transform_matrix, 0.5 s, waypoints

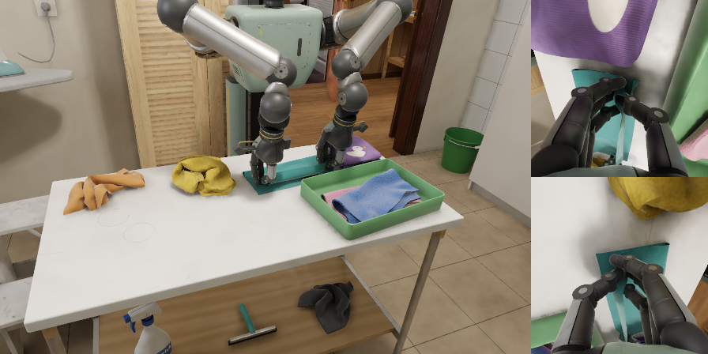R 507 -222 830, -21 0 -98, -98 -1 21, 0, tips 0 -2 144, 23 -4 144, 0 12 150, -23 -4 144. L 497 -8 835, -26 -1 -96, 96 1 -26, 0, tips 0 3 142, 23 -1 144, 0 -12 148, -23 -1 144. Base. Camera 1327 -592 1374, -78 36 -51, 40 92 3
right matrix: 0.006 -0.977 -0.213 0.507 -1.000 -0.005 -0.002 -0.222 0.001 0.213 -0.977 0.830; gripper: 0.000; thumb: 0.000 -0.002 0.144; index: 0.023 -0.004 0.144; middle: 0.000 0.012 0.150; ring: -0.023 -0.004 0.144
left matrix: -0.014 0.964 -0.264 0.497 1.000 0.011 -0.011 -0.008 -0.007 -0.264 -0.964 0.835; gripper: 0.000; thumb: 0.000 0.003 0.142; index: 0.023 -0.001 0.144; middle: 0.000 -0.012 0.148; ring: -0.023 -0.001 0.144
base: 0.000 0.000 0.000

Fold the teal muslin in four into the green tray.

right matrix: 0.005 -0.977 -0.213 0.508 -1.000 -0.005 -0.002 -0.222 0.001 0.213 -0.977 0.830; gripper: 0.008; thumb: 0.000 -0.014 0.145; index: 0.023 0.011 0.147; middle: 0.000 0.011 0.146; ring: -0.023 0.012 0.147
left matrix: -0.014 0.964 -0.264 0.498 1.000 0.011 -0.011 -0.008 -0.007 -0.264 -0.964 0.835; gripper: 0.008; thumb: 0.000 0.014 0.145; index: 0.023 -0.012 0.146; middle: 0.000 -0.012 0.146; ring: -0.023 -0.012 0.146
